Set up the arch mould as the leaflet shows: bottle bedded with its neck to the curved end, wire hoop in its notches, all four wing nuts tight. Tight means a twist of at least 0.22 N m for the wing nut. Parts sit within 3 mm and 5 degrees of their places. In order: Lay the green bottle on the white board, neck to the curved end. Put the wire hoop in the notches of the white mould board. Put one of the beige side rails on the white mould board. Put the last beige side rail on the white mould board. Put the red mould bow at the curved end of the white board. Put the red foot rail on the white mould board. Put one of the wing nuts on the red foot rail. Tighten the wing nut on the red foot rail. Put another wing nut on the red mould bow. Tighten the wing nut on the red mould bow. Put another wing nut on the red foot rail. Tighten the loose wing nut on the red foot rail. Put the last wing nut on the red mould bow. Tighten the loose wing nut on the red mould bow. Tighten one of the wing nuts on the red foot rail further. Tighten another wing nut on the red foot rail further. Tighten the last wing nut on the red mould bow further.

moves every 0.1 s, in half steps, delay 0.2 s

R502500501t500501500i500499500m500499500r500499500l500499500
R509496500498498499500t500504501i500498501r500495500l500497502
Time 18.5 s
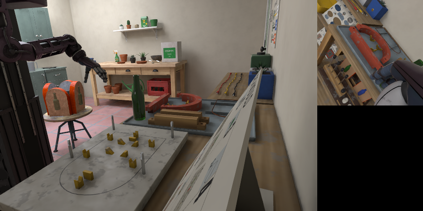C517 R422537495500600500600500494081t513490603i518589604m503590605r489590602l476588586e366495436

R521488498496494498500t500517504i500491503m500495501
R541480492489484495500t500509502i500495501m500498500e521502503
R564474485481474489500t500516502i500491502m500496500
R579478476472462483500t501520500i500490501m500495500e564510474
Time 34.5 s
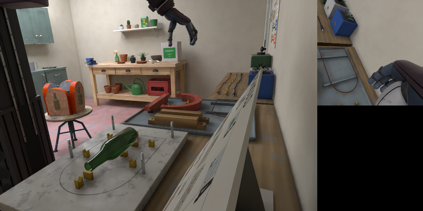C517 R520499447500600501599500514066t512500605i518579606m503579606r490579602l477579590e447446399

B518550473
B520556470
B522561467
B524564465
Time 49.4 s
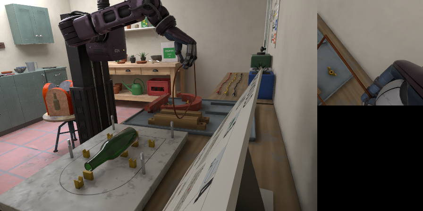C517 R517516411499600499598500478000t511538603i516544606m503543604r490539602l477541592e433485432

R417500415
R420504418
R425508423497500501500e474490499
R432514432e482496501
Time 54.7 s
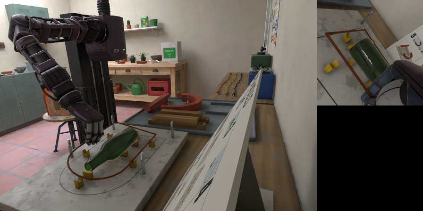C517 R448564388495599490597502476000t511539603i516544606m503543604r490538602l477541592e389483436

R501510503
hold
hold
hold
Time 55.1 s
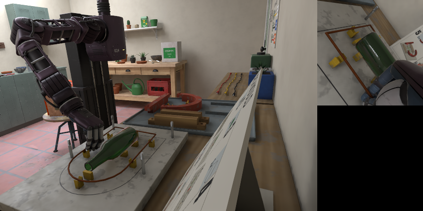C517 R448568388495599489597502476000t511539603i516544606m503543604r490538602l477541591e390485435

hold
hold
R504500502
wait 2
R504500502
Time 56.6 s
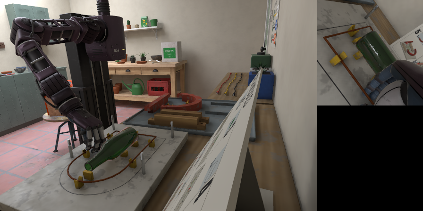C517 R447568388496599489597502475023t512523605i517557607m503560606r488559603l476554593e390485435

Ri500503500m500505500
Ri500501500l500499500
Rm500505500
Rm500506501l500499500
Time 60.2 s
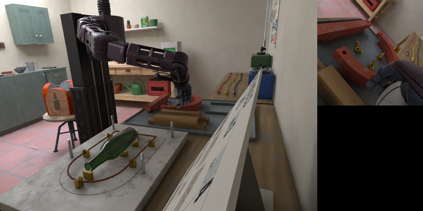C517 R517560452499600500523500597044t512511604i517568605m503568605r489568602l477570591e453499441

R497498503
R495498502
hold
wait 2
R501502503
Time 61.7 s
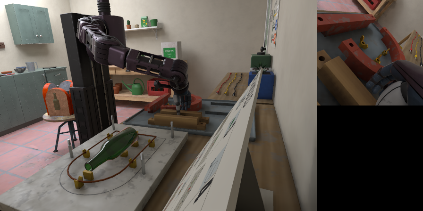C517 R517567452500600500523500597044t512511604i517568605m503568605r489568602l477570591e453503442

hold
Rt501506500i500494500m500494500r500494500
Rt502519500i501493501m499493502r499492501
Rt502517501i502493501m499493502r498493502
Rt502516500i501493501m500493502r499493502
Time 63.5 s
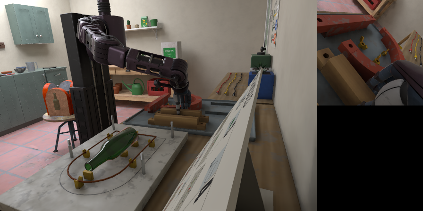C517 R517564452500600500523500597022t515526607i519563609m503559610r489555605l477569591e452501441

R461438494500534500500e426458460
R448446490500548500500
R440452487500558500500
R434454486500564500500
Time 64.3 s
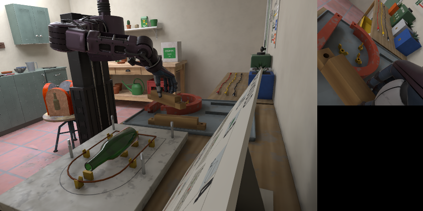C517 R500545447501600499573500569022t515526607i519563609m503559610r489555605l477569591e422489431

R477484497500524500500
R489490500500512500500
hold
hold
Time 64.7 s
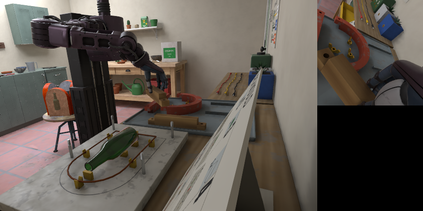C517 R493541445500600499587500550022t515526607i519563609m503559610r489555605l477569591e409485431

hold
hold
hold
R501500503
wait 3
B500499500
B500493495
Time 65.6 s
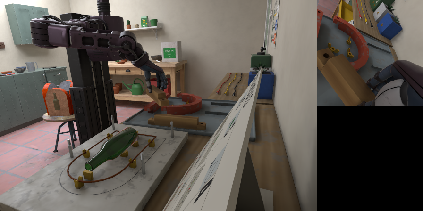C517 R493541445500600499587500549022t515526607i519563609m503559610r489555605l477569591e409485431

B501481487
B502468479
B502457472
B501451468
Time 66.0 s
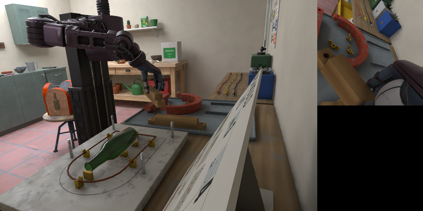C517 R489540440500600499588501547022t515526607i519563609m503559610r489555605l477569591e405485428

B501450467
B501455470
B502464476
B501476484
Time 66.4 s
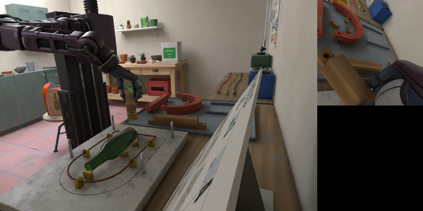C517 R469541415500600500592500539022t515526607i519563609m503559610r489555605l477569591e387485413

B501489493
hold
hold
hold
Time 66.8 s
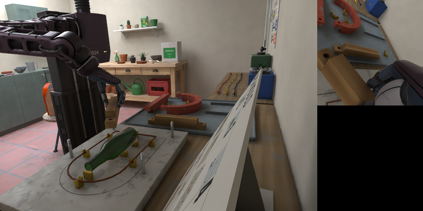C517 R461541405500600500593500536022t515526607i519563609m503559610r489555605l477569591e376485404

hold
hold
hold
hold
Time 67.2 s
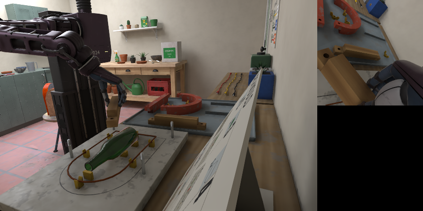C517 R461541406500600499593500536022t515526607i519563609m503559610r489555605l477569591e376485404

R492498503500508500500
R480498500500518500500
R460498497500534500500
R444498497500548500500
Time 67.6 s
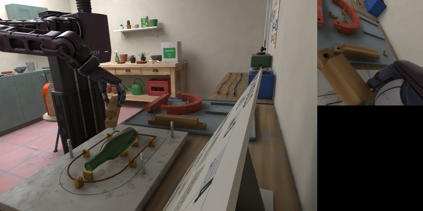C517 R460541406500600500595500531022t515526607i519563609m503559610r489555605l477569591e374485405

R436502496501556498500
R438506496501554498500
R451512498502544501500
R466516498502532501500
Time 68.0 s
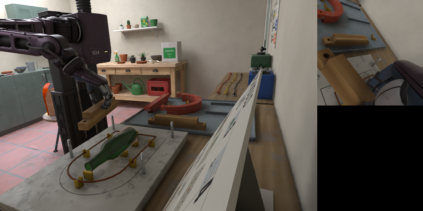C517 R450541404500600500600500502022t515526607i519563609m503559610r489555605l477569591e364483409

R482518501500518500500
R493516501
R499508502
hold
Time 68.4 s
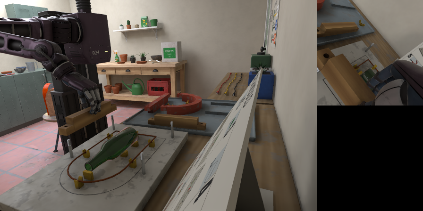C517 R443544404501600500599499483022t515526607i519563609m503559610r489555605l477569591e357481412

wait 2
R501502503
R502504501
R502508501
R502510501502500501500
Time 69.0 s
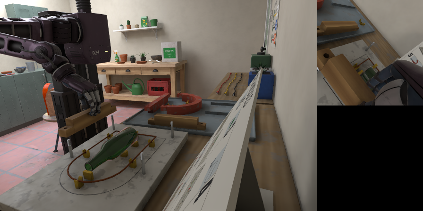C517 R443545404501600500599499483022t515526607i519563609m503559610r489555605l477569591e357482412

R504510502
R504506502
hold
hold
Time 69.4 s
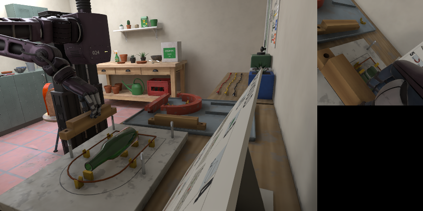C517 R444547403500600501599500483022t515526607i519563609m503559610r489555605l477569591e358482412

hold
R499500502
R499500502498502499500
R499502502
R501506503502502501500
R502510501503500503500
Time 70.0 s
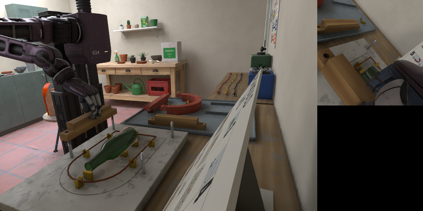C517 R444548403500600500598500483022t515526607i519563609m503559610r489555605l477569591e358482412

R503510499505500504500
R503510499
R503508499504500502500
R502508501503500503500
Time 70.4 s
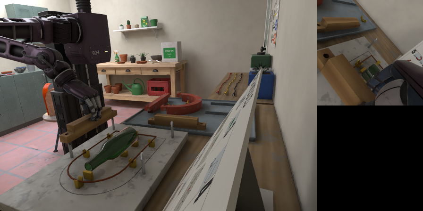C517 R444550403499600503598502482022t515526607i519563609m503559610r489555605l477569591e359483411

R502508501
R502510501
R502510501
R502510501
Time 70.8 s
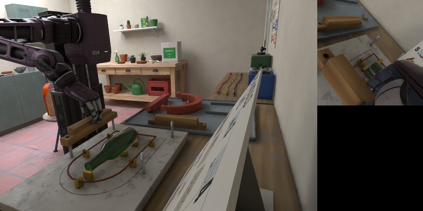C517 R444552403497600504598504482022t515526607i519563609m503559610r489555605l477569591e360483411

R500510500
R500510500
R502498501
hold
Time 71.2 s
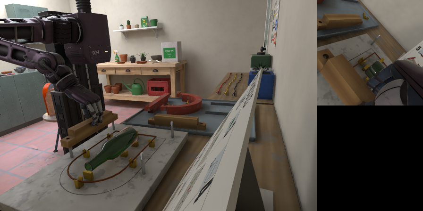C517 R444553403497600504598503482022t515526607i519563609m503559610r489555605l477569591e361484410

R502500501
hold
hold
hold
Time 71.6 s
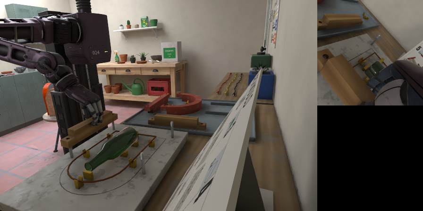C517 R444553403497600504598504482022t515526607i519563609m503559610r489555605l477569591e361484410

R499498502500500496500
R498494504497500492500
R496492505495500491500
R498490505495498491500
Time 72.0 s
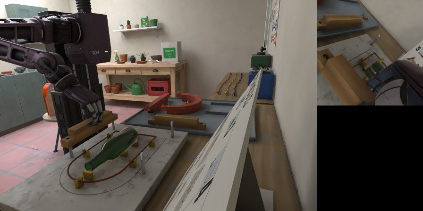C517 R444552403499600504598502482022t515526607i519563609m503559610r489555605l477569591e360484411

hold
R501496503499500497500
hold
hold
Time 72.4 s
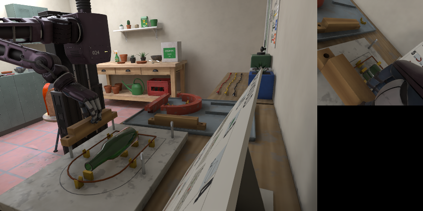C517 R443551403503600501599497483022t515526607i519563609m503559610r489555605l477569591e358483412

hold
R504498502498500504500
R507498503496500514500
R509498504497500516500
R507498503
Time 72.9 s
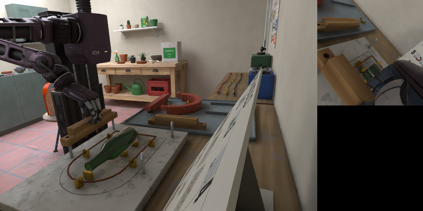C517 R443551403502600501598498483022t515526607i519563609m503559610r489555605l477569591e358483412

R504500502
R501504503
R501508503
R501510503
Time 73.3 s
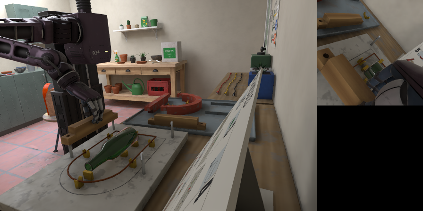C517 R444551403496600500598504483022t515526607i519563609m503559610r489555605l477569591e361483410

R501510503
R501510503
R502508501
hold
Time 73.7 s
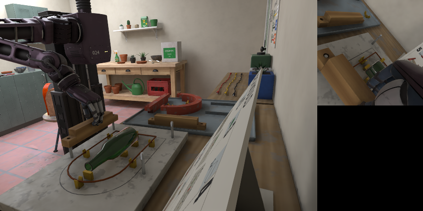C517 R444553403496600500598504483022t515526607i519563609m503559610r489555605l477569591e361484410

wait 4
R504498502
hold
hold
R502500501
R499504502499500497500
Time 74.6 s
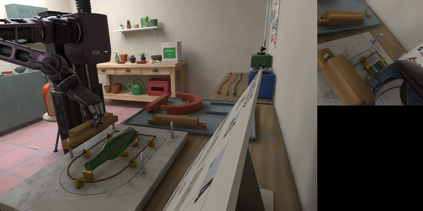C517 R444554403496600500598504483022t515525607i519562608m503558610r489555605l477569591e362484410

R499508502500500496500
R499512502
R499512502
R501512503
R501512503
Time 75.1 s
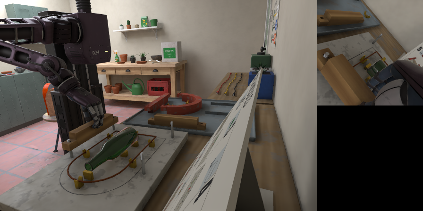C517 R444556403498600500598502483022t515525607i519562608m503558610r489555605l477569591e361484410

R501512503
R500512500
R500512500
R501510503
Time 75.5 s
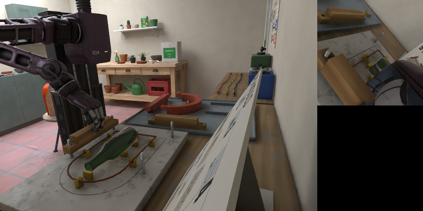C517 R444558403498600500598502483022t515525607i519562608m503558610r489555605l477569591e362485410

R503510503
R501510503
R501512503
R501510503
